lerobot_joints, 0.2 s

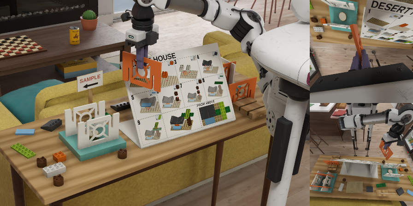R joints 25 117 -72 91 118 -106 55, 665 216 306, 0 -1 -100, 32 -95 1, 5. Torso joints 543. Camera -570 1080 933, 72 -53 -45, -58 -81 4
{"j1.pos": 24.8, "j2.pos": 116.9, "j3.pos": -72.2, "j4.pos": 90.6, "j5.pos": 118.0, "j6.pos": -106.1, "j7.pos": 55.5, "grip.pos": 5, "t1.pos": 543.1}

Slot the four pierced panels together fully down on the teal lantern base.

{"j1.pos": 16.4, "j2.pos": 116.1, "j3.pos": -78.0, "j4.pos": 80.8, "j5.pos": 114.5, "j6.pos": -105.3, "j7.pos": 58.7, "grip.pos": 0, "t1.pos": 543.3}
